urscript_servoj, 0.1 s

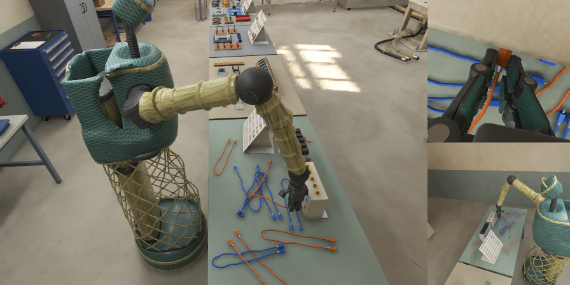R joints 120 28 -1 98 -37 -19 16, 713 -459 70, 6 -1 -100, -10 -100 0, 15. Torso joints 834. Base. Camera 307 -1196 1141, 4 76 -65, 99 -10 -5
servoj([2.1030, 0.4826, -0.0216, 1.7188, -0.6492, -0.3350, 0.2716])
rq_move(222)
set_torso([0.834])
set_base([0.000, 0.000, 0.0000])

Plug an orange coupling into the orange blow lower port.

servoj([2.0873, 0.4791, -0.0201, 1.7095, -0.6429, -0.3244, 0.2647])
rq_move(254)
set_base([0.000, 0.000, -0.0001])
